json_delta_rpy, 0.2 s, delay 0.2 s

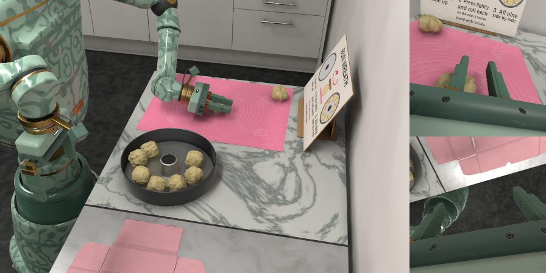R 342 -418 308, 0 0 -100, 0 -100 0, 110. L 543 231 43, 97 9 -22, 9 -100 0, 30. Base. Camera 794 -999 964, -20 74 -64, 97 26 0

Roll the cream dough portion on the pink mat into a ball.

{"left": {"position": {"x": -25.4, "y": 30.3, "z": 1.8}}}
